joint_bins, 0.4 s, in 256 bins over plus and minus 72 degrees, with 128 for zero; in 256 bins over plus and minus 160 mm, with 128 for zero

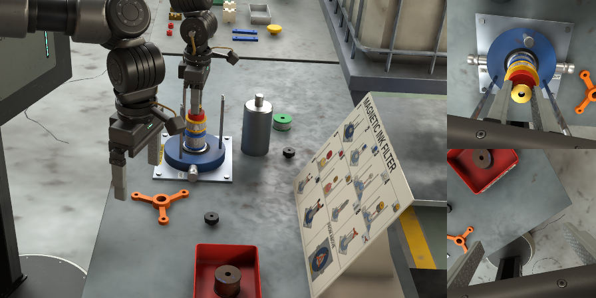R joints 132 24 -129 89 -72 38 148, 563 -266 283, 0 0 -100, 0 -100 0, 110. L joints 125 30 -127 122 -59 16 -169, 455 231 157, 0 0 -100, 24 -97 0, 27. Torso joints 661. Base. Camera 1039 -1116 947, -30 80 -53, 92 38 5

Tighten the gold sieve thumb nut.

128 128 128 128 128 128 128 255 128 128 128 128 128 128 128 97 128 128 128 128
